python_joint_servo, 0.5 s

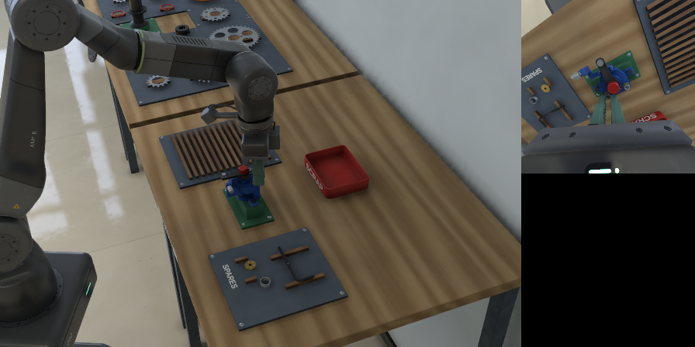R joints -28 31 80 0 68 27, 532 178 83, 1 0 -100, -3 100 0, 9. Torso joints 369. Base. Camera 662 -853 941, -9 77 -63, 100 8 -5
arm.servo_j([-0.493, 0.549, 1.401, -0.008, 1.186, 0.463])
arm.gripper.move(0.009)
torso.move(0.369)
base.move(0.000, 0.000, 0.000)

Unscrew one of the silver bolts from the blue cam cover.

arm.servo_j([-0.497, 0.552, 1.398, -0.004, 1.190, 0.058])
arm.gripper.move(0.000)
